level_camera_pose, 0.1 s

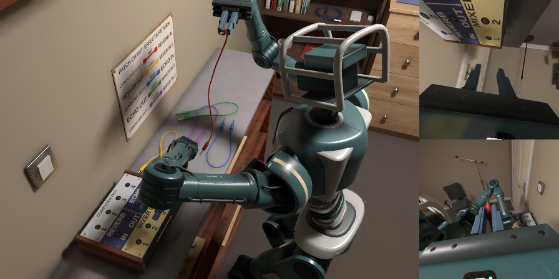R 38 491 946, -26 22 -94, -96 0 27, 13. L -177 904 647, -48 57 -66, 81 1 -58, 35. Base. Camera 1078, 0 69 72, 100 1 0
R509623486474522406404500527013 L456726412452557434581501442035 B500500500

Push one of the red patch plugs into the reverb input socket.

R509623486474522406404500527000
